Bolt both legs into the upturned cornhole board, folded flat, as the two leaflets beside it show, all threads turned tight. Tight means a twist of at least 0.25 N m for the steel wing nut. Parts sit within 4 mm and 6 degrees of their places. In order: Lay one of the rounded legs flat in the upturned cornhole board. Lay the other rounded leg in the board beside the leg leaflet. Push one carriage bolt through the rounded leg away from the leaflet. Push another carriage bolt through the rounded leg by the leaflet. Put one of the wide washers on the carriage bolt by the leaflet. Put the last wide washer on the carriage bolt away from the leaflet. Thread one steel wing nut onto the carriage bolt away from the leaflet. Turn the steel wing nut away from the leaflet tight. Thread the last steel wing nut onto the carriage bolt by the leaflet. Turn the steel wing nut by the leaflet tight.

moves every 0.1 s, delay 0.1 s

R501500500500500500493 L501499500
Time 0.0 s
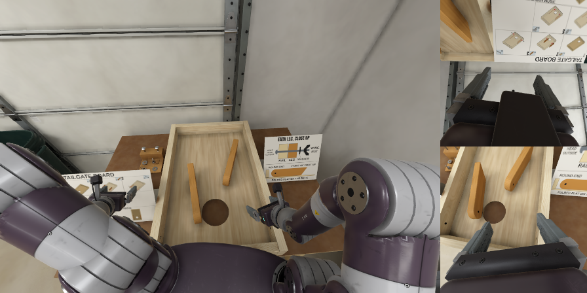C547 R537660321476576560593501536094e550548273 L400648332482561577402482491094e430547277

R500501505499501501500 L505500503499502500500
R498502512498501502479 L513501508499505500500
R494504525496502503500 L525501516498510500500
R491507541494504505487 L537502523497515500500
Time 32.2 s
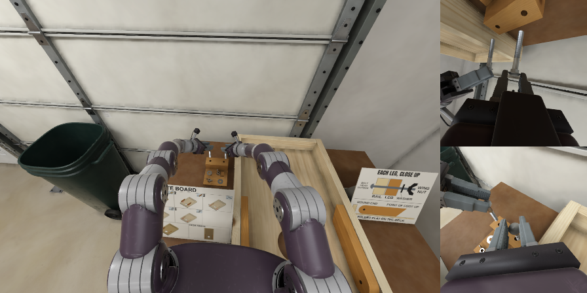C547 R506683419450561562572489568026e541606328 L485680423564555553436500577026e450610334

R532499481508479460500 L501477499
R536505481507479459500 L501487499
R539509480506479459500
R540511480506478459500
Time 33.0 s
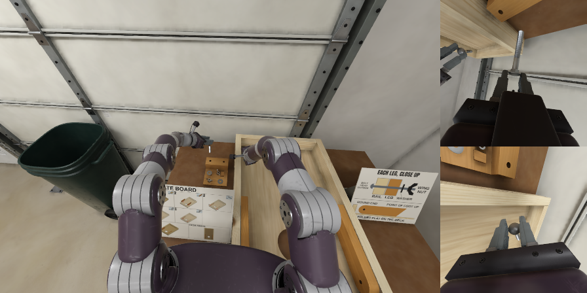C547 R539688403504579562458445573026e541589323 L485670423565555553437500577026e450603333

R545509477505472463500
R544508477505470466500
R541509476505468469500
R540509475505465470500
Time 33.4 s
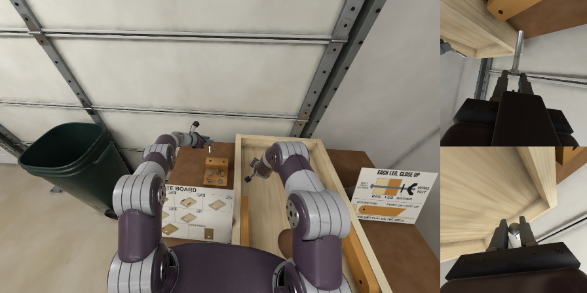C547 R558693393514568572411478539026e551591321 L485670423565555553437500577026e450603333

R538509473504464472500
R537508472503465474500
R535506472502467476500
R527504478502475482500
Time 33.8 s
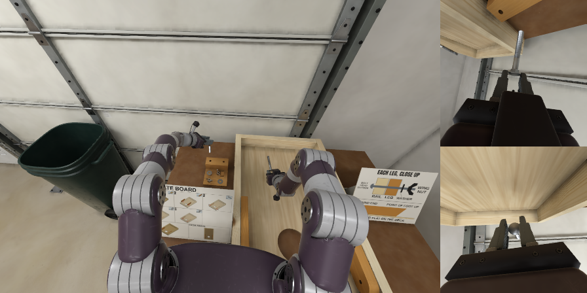C547 R574697381499560580403519485026e572596316 L485670423565555553437500577026e450603333

R518502485501483488500
R508501493500492493500
R502499498
hold
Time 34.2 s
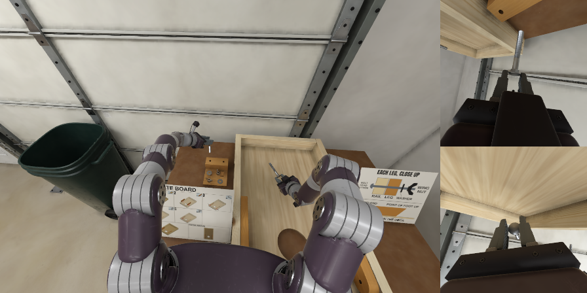C547 R581698376491560579413534465026e578597314 L485670424564555553437500577026e449603333

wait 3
L499498499
L499498499
hold
hold
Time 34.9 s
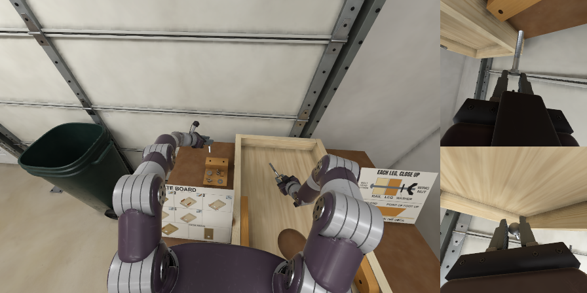C547 R581698376492560579413534465026e578597313 L485670424565555553437500577026e450603333

B499498500
B494492500
B487484500
R502498497501499501500 B481475500
B475468500
